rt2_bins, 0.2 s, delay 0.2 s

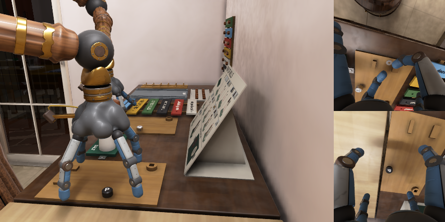R 653 -294 75, 0 0 -100, 57 82 0, 185, tips 0 -103 181, 112 0 178, 0 101 181, -112 0 178. L 495 220 37, 3 6 -100, -87 49 0, 27, tips 0 23 163, 146 0 158, 0 -23 163, -146 0 158. Base. Camera 863 -802 390, -11 95 -30, 99 11 -1

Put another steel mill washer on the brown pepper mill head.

0 128 128 128 128 128 128 8 128 136 127 124 128 128 128 123 128 132 128 128 128 128 124 128 128 128 220 128 128 128 128 128 128 128 128 128 128 128 128 128 128 128
